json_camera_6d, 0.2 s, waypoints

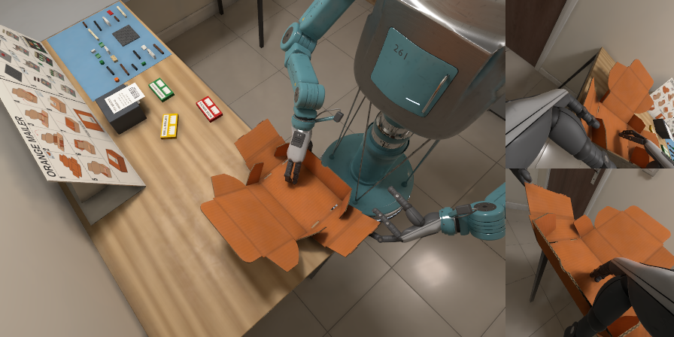R 148 -12 970, 19 45 87, -48 82 -32, 96, tips 16 -8 123, 21 106 124, 4 107 125. L 323 107 810, -72 -50 48, 45 -86 -23, 77, tips 15 12 123, 22 -52 126, 3 -106 125. Base. Camera 892, -6 -44 -89
{"right": {"position": [0.148, -0.012, 0.970], "rotation": [0.855, 0.359, -0.374, -0.482, 0.818, -0.316], "gripper": 0.096, "thumb": [0.016, -0.008, 0.123], "index": [0.021, 0.106, 0.124], "middle": [0.004, 0.107, 0.125]}, "left": {"position": [0.323, 0.107, 0.810], "rotation": [-0.530, -0.050, -0.846, 0.449, -0.863, -0.231], "gripper": 0.077, "thumb": [0.015, 0.012, 0.123], "index": [0.022, -0.052, 0.126], "middle": [0.003, -0.106, 0.125]}, "base": [0.000, 0.000, 0.000]}

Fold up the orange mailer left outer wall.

{"right": {"position": [0.153, -0.009, 0.992], "rotation": [0.848, 0.364, -0.385, -0.473, 0.849, -0.238], "gripper": 0.096, "thumb": [0.016, -0.008, 0.123], "index": [0.021, 0.105, 0.124], "middle": [0.002, 0.101, 0.129]}, "left": {"position": [0.289, 0.088, 0.788], "rotation": [-0.582, -0.112, -0.805, 0.502, -0.829, -0.248], "gripper": 0.077, "thumb": [0.015, 0.012, 0.123], "index": [0.023, -0.057, 0.127], "middle": [0.004, -0.106, 0.125]}, "base": [0.000, 0.000, 0.000]}
